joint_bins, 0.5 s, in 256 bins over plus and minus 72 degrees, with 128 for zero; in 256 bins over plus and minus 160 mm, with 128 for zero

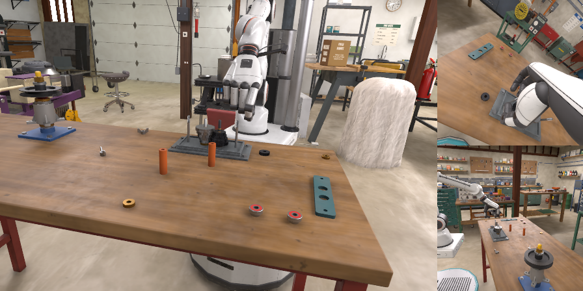R joints -14 -24 133 -6 41 -14, 459 137 107, -2 3 -100, 96 27 -1, 21, tips 24 36 155, 24 96 157, 9 62 105, -14 57 94, -30 55 85. Torso joints 357. Base. Camera 1264 430 334, -84 -41 -35, -46 89 5

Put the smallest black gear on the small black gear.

97 133 134 68 130 221 34 128 127 128 128 130 129 128 128 128 128 128 128 128 128 128 128 128 128 128
